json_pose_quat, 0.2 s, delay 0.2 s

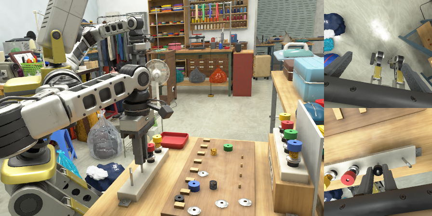R 207 -402 67, 0 0 -100, -65 -76 0, 21. L 404 199 212, 0 0 -100, 0 -100 0, 110. Base. Camera 32 -1014 377, 35 89 -27, 92 -38 -6
{"right": {"position": [0.207, -0.402, 0.067], "rotation": [0.000, 0.937, -0.349, 0.001], "gripper": 0.021}, "left": {"position": [0.404, 0.199, 0.212], "rotation": [0.001, 1.000, 0.000, 0.000], "gripper": 0.110}, "base": [0.000, 0.000, 0.000]}

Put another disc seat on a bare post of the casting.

{"right": {"position": [0.207, -0.402, 0.045], "gripper": 0.000}}
